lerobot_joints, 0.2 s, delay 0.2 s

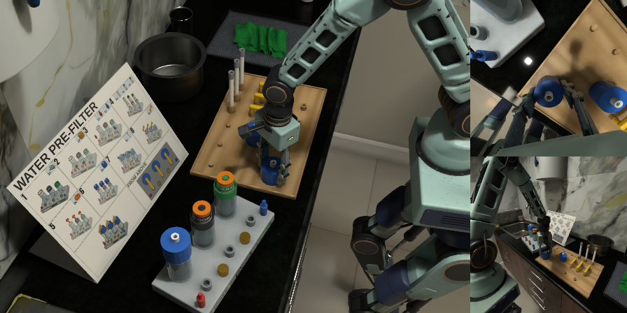R joints -14 29 -13 124 13 28 -57, 425 13 43, 1 -1 -100, 74 -68 1, 58. Torso joints 404. Base. Camera 370 883 1082, 11 -65 -75, -98 -17 0
{"j1.pos": -13.5, "j2.pos": 29.3, "j3.pos": -13.0, "j4.pos": 124.0, "j5.pos": 12.9, "j6.pos": 27.6, "j7.pos": -56.7, "grip.pos": 42, "t1.pos": 404.1, "forward.pos": 0.0, "left.pos": 0.0, "turn_left.pos": 0.0}

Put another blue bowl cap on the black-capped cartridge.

{"j1.pos": -14.1, "j2.pos": 27.7, "j3.pos": -13.6, "j4.pos": 124.1, "j5.pos": 12.2, "j6.pos": 29.0, "j7.pos": -56.1, "grip.pos": 36, "t1.pos": 404.1, "forward.pos": 0.0, "left.pos": 0.0, "turn_left.pos": 0.0}
